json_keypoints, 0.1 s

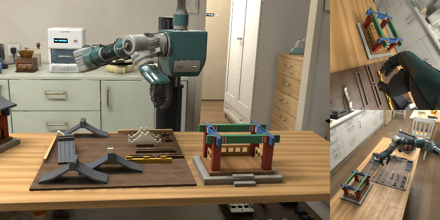R 579 -273 182, 0 -1 -100, 86 51 -1, 18, tips 15 31 123, 24 65 125, 7 64 125, -10 40 66, -22 39 59. Base. Camera 1737 -654 480, -91 32 -25, 32 95 3
{"arm": {"points": [579.2, -272.2, 302.3, 562.5, -283.0, 182.4, 595.3, -263.3, 182.2], "thumb": [15.3, 31.3, 123.5], "index": [23.5, 64.9, 124.8], "middle": [6.6, 64.2, 124.9], "ring": [-10.2, 40.1, 65.5], "little": [-21.5, 39.4, 59.1]}, "base": [0.0, 0.0, 0.000]}

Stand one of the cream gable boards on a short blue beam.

{"arm": {"points": [560.3, -280.1, 291.6, 544.0, -287.3, 171.7, 575.4, -274.6, 171.5], "thumb": [15.3, 35.3, 122.5], "index": [23.5, 62.9, 124.8], "middle": [6.6, 61.2, 123.9], "ring": [-10.2, 40.1, 64.5], "little": [-20.5, 39.3, 58.1]}, "base": [0.3, 0.2, 0.000]}
